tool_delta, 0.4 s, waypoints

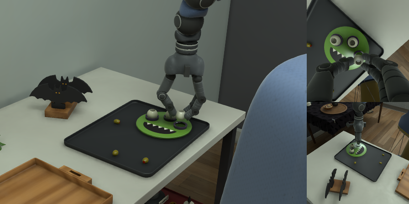R 113 604 1265, 0 100 -1, 100 1 8, 19, tips 0 -22 176, 15 20 178, -15 19 178. Camera 670, 2 42 91, 100 -6 0

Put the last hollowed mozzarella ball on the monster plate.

R500504520500500501486t500504499i500496499m500497499
